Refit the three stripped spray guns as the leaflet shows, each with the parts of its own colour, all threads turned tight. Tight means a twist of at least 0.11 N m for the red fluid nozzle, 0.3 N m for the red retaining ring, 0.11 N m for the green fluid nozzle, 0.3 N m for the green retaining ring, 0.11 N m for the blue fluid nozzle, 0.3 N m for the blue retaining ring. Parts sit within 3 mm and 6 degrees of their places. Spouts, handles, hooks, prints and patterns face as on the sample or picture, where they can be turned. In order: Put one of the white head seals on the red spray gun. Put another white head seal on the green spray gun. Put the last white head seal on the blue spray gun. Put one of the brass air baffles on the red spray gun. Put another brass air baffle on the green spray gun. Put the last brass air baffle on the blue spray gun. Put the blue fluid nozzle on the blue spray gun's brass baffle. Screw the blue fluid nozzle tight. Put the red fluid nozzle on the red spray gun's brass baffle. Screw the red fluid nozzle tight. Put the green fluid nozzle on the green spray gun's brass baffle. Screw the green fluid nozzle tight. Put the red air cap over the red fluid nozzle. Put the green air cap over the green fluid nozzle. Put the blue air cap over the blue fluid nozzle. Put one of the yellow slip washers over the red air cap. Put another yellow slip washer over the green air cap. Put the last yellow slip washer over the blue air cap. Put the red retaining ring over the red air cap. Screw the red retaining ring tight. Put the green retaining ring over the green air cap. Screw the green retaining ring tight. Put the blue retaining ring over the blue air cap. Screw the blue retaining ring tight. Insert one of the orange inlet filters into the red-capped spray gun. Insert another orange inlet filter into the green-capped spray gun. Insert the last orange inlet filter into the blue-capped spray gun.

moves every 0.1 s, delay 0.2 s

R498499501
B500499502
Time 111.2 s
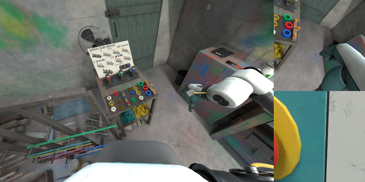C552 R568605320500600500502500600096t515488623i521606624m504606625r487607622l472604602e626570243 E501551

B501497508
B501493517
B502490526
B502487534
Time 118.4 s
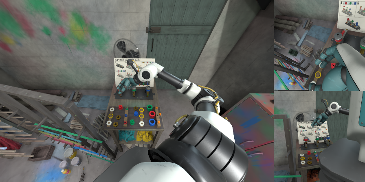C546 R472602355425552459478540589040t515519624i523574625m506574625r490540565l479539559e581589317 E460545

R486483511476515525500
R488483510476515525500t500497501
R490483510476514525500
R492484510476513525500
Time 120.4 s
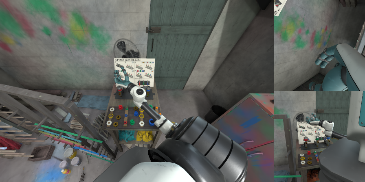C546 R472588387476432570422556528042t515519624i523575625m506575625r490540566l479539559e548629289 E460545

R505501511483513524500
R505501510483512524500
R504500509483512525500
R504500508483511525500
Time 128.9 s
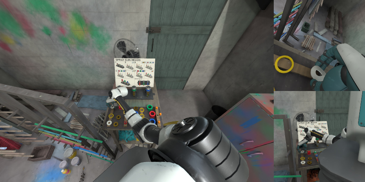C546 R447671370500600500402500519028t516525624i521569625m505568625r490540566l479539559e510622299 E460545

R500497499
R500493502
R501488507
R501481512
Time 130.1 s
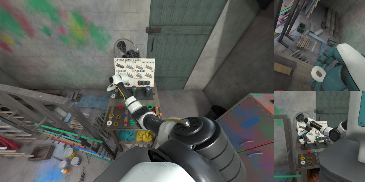C546 R450649388500600500402500519030t516524624i521569625m504569625r490540566l479539559e508609317 E460545

R524486537
R520493528
R514497518
R507498508
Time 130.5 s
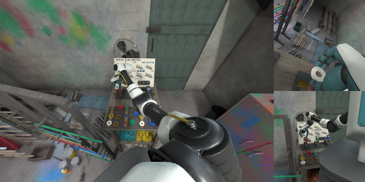C546 R458641403500600499402500519030t516524624i521569625m504569625r490540566l479539559e509595328 E460545

hold
hold
hold
hold
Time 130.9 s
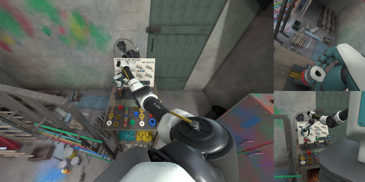C546 R461641407500600500402500519030t516524624i521569625m504569625r490540566l479539559e509592330 E460545

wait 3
R500501498
R500504498
R500505498
R499503498
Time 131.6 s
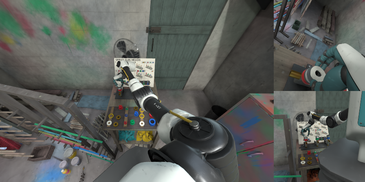C546 R461642407500600500402500519030t516524624i521569625m504569625r490540566l479539559e509592330 E460545

hold
R500499497
hold
hold
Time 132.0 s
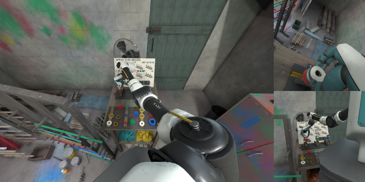C546 R460644407500600500402500519030t516524624i521569625m504569625r490540566l479539559e509592329 E460545

hold
R500498499
hold
hold
hold
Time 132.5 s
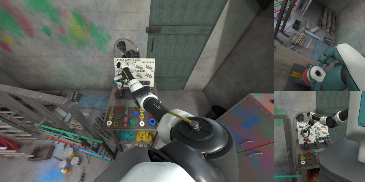C546 R461644407500600500402500519030t516524624i521569625m504569625r490540566l479539559e509592330 E460545

Rt500496500i500504500m500504500
hold
Ri500504500m500504500
hold
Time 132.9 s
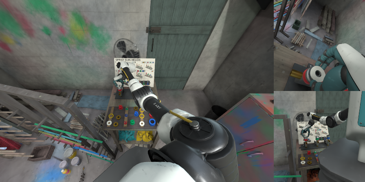C546 R461644407500600500402500519035t515521624i521572625m504572625r490540566l479539559e509592330 E460545

hold
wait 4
R501494499
R502490499
R502486500
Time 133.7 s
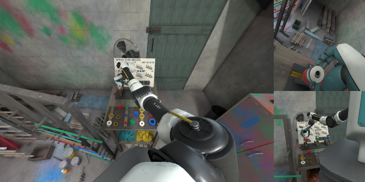C546 R461644407500600500402500519038t515520624i521574625m504573625r490540566l479539559e509592330 E460545

R502487499
R501490499
hold
hold
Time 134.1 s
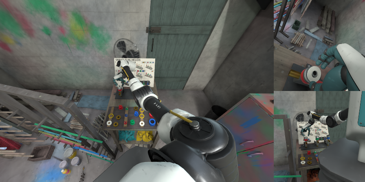C546 R461640408500600500402500519038t515520624i521574625m504573625r490540566l479539559e509591330 E460545

hold
Rt500505500i502490500m502490500
hold
Rt499505500i502495500m502495500
Rt499504500i501497500m501497500
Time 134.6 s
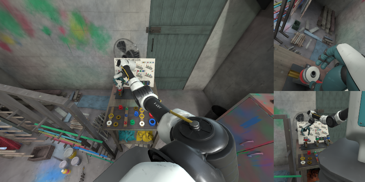C546 R461639408500600500402500519031t516523624i523568626m505568625r490540566l479539559e509591330 E460545

Rt500503500
Rt500504500i500498500
Rt500502500i499498500m500499500
Rt501506499i499496499m500497499r500500498l500501499
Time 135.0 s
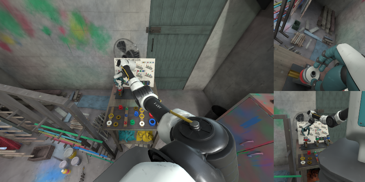C546 R461639408500600500402500519021t515527624i524564625m506563625r490540566l479539559e509591330 E460545

Rt500501500i500501500m500501500r499500500l500501500
Ri500502500m500501500
Rr500500501l500500501
hold
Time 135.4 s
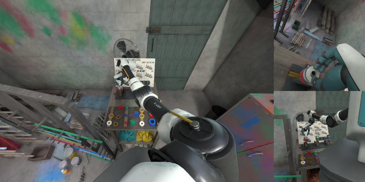C546 R461639408500600500402500519016t515531624i523562625m506563625r490540566l479539559e509591330 E460545

hold
R500500498
R500502498
R500503498
R499503498
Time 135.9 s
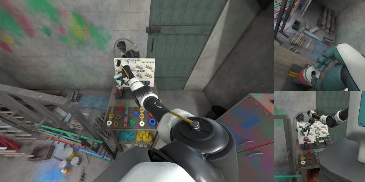C546 R461640408500600500402500519018t515530624i523564625m506563625r490540566l478539560e509591330 E460545

R499502498
R498502498
R498501498
R498501497
